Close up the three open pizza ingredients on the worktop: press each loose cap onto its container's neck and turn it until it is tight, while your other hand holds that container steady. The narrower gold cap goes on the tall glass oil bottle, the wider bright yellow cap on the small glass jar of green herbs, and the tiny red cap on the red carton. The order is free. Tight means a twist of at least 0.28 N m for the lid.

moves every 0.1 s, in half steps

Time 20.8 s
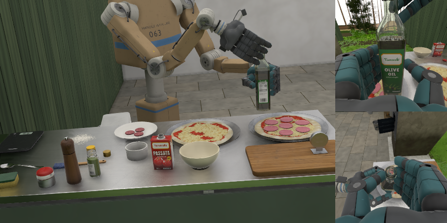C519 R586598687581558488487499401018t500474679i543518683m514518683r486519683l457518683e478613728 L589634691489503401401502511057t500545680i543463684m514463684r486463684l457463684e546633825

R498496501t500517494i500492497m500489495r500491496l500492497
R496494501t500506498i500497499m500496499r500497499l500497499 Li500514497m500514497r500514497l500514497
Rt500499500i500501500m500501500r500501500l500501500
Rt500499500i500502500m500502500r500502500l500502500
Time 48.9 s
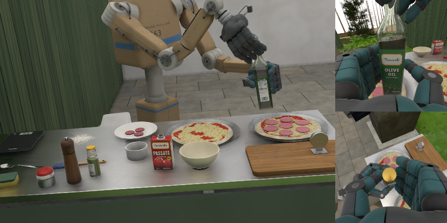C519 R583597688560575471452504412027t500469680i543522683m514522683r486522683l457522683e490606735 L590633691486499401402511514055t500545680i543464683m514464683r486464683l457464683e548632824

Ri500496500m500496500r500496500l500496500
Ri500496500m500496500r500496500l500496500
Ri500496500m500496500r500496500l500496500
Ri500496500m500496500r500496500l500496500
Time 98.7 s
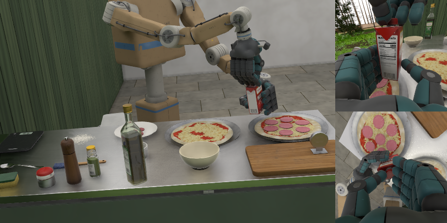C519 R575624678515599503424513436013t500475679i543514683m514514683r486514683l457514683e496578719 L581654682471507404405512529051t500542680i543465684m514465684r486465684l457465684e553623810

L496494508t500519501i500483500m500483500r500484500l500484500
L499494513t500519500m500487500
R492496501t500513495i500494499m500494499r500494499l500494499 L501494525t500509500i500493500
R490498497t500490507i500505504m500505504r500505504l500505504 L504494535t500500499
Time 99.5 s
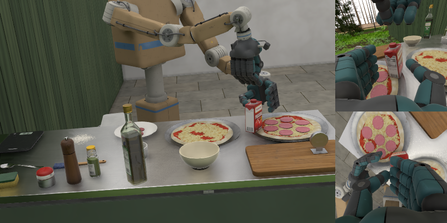C519 R575624676515599503424513436000t500484680i543507683m514507683r486507683l457507683e495576718 L583653688472507404405512529078t500554680i543451684m514451684r486451684l457451684e552627816

Rt500504500
Rt500505500
R493498505t500503499i500499500m500499500r500499500l500499500
Rt500513494i500494498m500494498r500494498l500494498
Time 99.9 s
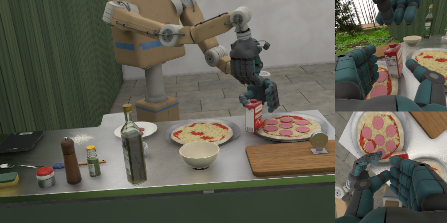C519 R575624676515599503424513436000t500488680i543507683m514507683r486507683l457507683e495576718 L583653688472507404405512529077t500554680i543451684m514451684r486451684l457451684e552627816

Rt500522488i500490496m500490496r500490496l500490496
Rt500523488i500491496m500491496r500491496l500491496 L498494505
R493498505t500502497i500508501m500508501r500508501l500509501 L497494510
R493500505497498499500t500468503i500537503m500536503r500536503l500537503 L500494517
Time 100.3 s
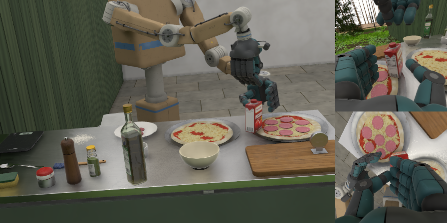C519 R575624676515599503424513436000t500491678i543509683m514509683r486509683l457509683e495576718 L583653689472507404405512529077t500554680i543451684m514451684r486451684l457451684e552627817

R491502503494498496500t500448503i500545502m500554501r500554501l500545502 L502494527
R491506503492498496500t500452503i500545499l500545499 L505492537
R491508503492496495500t500463500 L509492546
R490510502492496495500t500480498 L510490550
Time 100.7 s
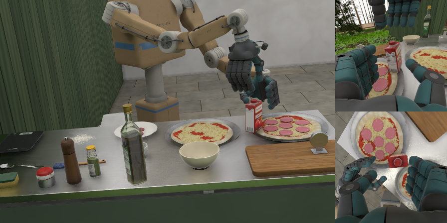C519 R574626676517598498426512434084t500447682i543557684m514557684r486557684l457557684e493584719 L585652696472507404405512529077t500554680i543451684m514451684r486451684l457451684e552630823

R490512502492496495500m500504499r500504499 L509494546
R490510502489496493500 L508494538
R490510502489496493500 L505494526
R489510500492496495500 L500494517
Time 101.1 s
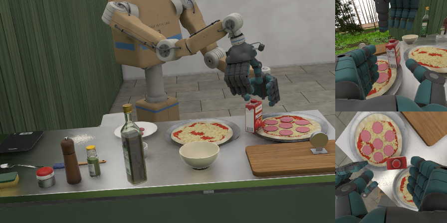C519 R573629676522597490429509430098t500437680i543561683m514561683r486561683l457561683e490593722 L588652704472507404405512529077t500554680i543451684m514451684r486451684l457451684e552633830

R489508500492496495500t500499500
R489510500492496495500
R490510502489496493500
R490508502489496493500 L496496501
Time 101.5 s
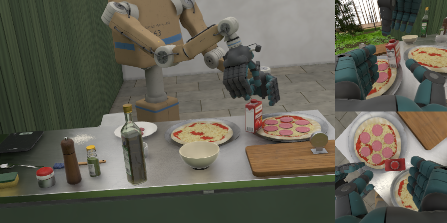C519 R572632676527595484432507427098t500436680i543561683m514561683r486561683l457561683e487600725 L588652705472507404405512529077t500554680i543451684m514451684r486451684l457451684e552633831

R490508502492496495500
R489508500492496495500
R489510500492496495500
R490510502491496493500
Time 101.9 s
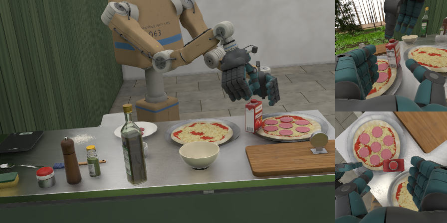C519 R570634675532592479434505425098t500436680i543561683m514561683r486561683l457561683e484607728 L588652705472506404405512529077t500554680i543451684m514451684r486451684l457451684e552633831

R490510502489498493500
R490510502490498495500
R492510501492496495500 L496496501
R491510499492496495500
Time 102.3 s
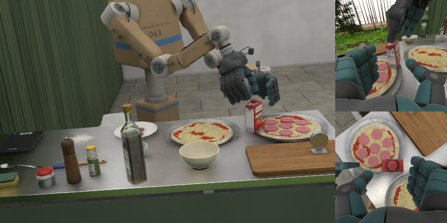C519 R569637675536589473437502423098t500436680i543561683m514561683r486561683l457561683e481613733 L588652705472506404405512529077t500554680i543451684m514451684r486451684l457451684e552633831

R489508500492498495500
R490504502492498495500
hold
R496500501497498499500
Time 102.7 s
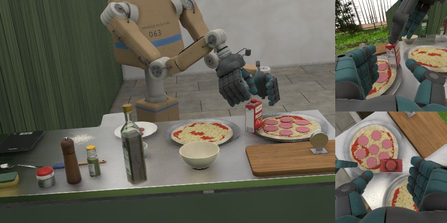C519 R568639675539587469438500422098t500436680i543561683m514561683r486561683l457561683e479617737 L588652705472506404405512529077t500554680i543451684m514451684r486451684l457451684e552633831

hold
hold
hold
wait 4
R499504498t500503500i500496500m500496500r500496500l500496500
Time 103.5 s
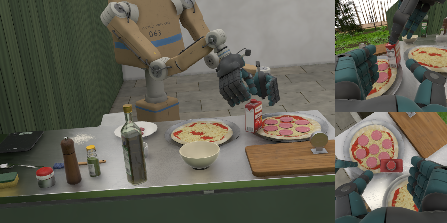C519 R568639675539587469438500422098t500436680i543561683m514561683r486561683l457561683e479618737 L588652705472506404405512529077t500554680i543451684m514451684r486451684l457451684e552633831

R504512494t500505500i500495500m500495500r500495500l500495500
R509522490i500495500m500495500r500495500l500495500
R513530489t500505500i500495500m500495500r500495500l500495500
R513534489499498498500t500505500i500495500m500495500r500495500l500495500
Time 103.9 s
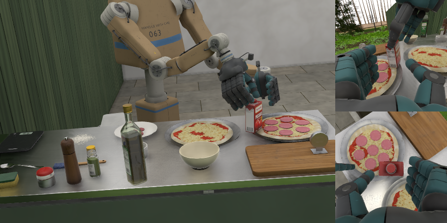C519 R571644673539587469438500422089t500440680i543555683m514555683r486555683l457555683e479617736 L588652705472507404405512529077t500554680i543451684m514451684r486451684l457451684e552633831

R513534489t500505500i500495500m500495500r500495500l500495500
R510526492t500505500i500495500m500495500r500495500l500495500
R505514496t500505500i500495500m500495500r500495500l500495500
R499504498t500505500i500495500m500495500r500495500l500495500
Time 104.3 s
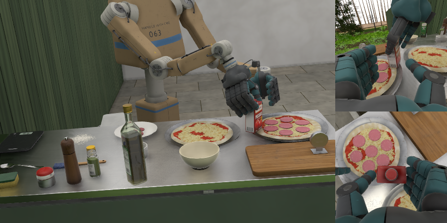C519 R574651671540587469439500421079t500445680i543550683m514550683r486550683l457550683e480616735 L588652705472507404405512529077t500554680i543451684m514451684r486451684l457451684e552633831

Rt500505500i500495500m500495500r500495500l500495500
Rt500505500i500495500m500495500r500495500l500495500
Rt500505500i500495500m500495500r500495500l500495500
Rt500500499i500495500m500499500r500501500l500495500
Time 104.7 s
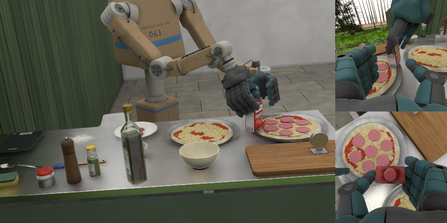C519 R574651671540586469439500421070t500449680i543545684m514545684r486545684l457545684e479616735 L588652705472506404405512529077t500554680i543451684m514451684r486451684l457451684e552633831

Rt500499500i500495500m500501500r500501500l500495500
Ri500495500l500495500
hold
Ri500495500l500495500
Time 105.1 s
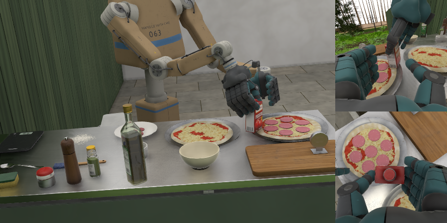C519 R574651671540586469439500421071t500447680i543544684m514544684r486544684l457544684e480616735 L588652705472506404405512529077t500554680i543451684m514451684r486451684l457451684e552633831

hold
Ri500495500l500495500
Ri500499500
Rt500504500i500498500m500498500r500498500l500498500
Rt500508499i500497499m500497499r500497499l500497499
Rt500512498i500495499m500495499r500495499l500495499
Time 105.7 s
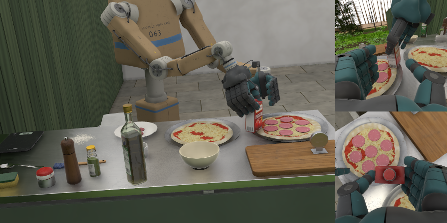C519 R574651671540586469439500421070t500447680i543543684m514543684r486543684l457543684e480616735 L588652705472506404405512529077t500554680i543451684m514451684r486451684l457451684e552633831

hold
Rt500511499i500495500m500494500r500494500l500495500
hold
hold
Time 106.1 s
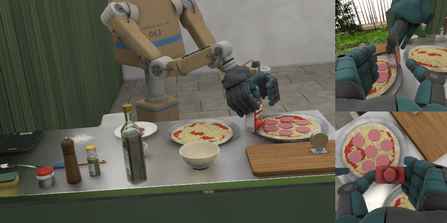C519 R574651671540586469439500421067t500449680i543542684m514542684r486542684l457542684e480616735 L588652705472506404405512529077t500554680i543451684m514451684r486451684l457451684e552633831

Ri500495499l500495499
hold
hold
R496490501
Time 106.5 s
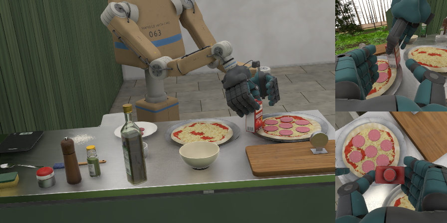C519 R574651671540586469439500421067t500449680i543542684m514542684r486542684l457542684e480616735 L588652705472506404405512529077t500554680i543451684m514451684r486451684l457451684e552633831

R496484501
R488478496500502500500
R475472490500506500500
R460466483501510502500
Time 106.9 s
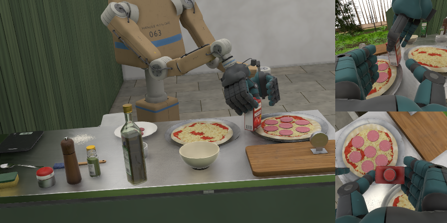C519 R571648670539587469437500422067t500449680i543542684m514542684r486542684l457542684e479616734 L588652705472506404405512529077t500554680i543451684m514451684r486451684l457451684e552633831

R445464478503512501500
R426464468503516501500
R413468460504522500500
R402472453506526500500
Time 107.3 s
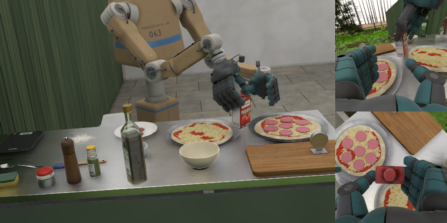C519 R557641663534588466428501431067t500449680i543542684m514542684r486542684l457542684e472619729 L588652705471506404405512529077t500554680i543451684m514451684r486451684l457451684e552633831

R393478448506528500500
R389484448506530500500
R387488448506530500500
R387490448504528500500
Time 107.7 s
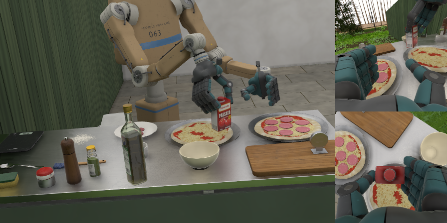C519 R534638652527589463415505448067t500449680i543542684m514542684r486542684l457542684e457620720 L587652705471507404405512529077t500554680i543451684m514451684r486451684l457451684e552633831

R389492449503528503500
R392496451504528505500
R392498451502530506500
R394502450499530509500
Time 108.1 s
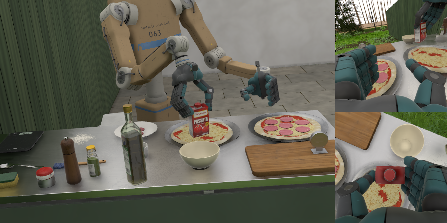C519 R510638640517590461405504468067t500449680i543542684m514542684r486542684l457542684e441619711 L587652705471507404405512529077t500554680i543451684m514451684r486451684l457451684e552633831

R399504446497530510500
R407508441496532508500
R412510435494534507500
R424516434491532505500
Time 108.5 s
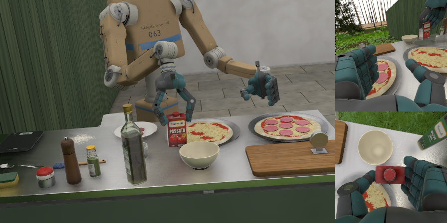C519 R488641626502590457400499492067t500449680i543542684m514542684r486542684l457542684e430615706 L587652705472507404405512529077t500554680i543451684m514451684r486451684l457451684e552633831

R436520438490530502500
R453522447491526499500
R464522456491522499500
R481520471493514498500
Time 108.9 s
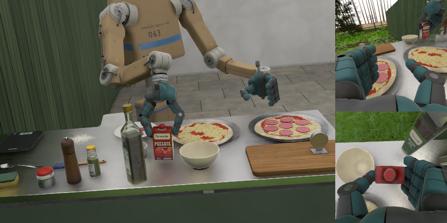C519 R477647613493588452401499512067t500449680i543542684m514542684r486542684l457542684e427613704 L587652705472507404405512529077t500554680i543451684m514451684r486451684l457451684e552633831

R491514482495508498500
R497508493495504498500
R500504500
hold
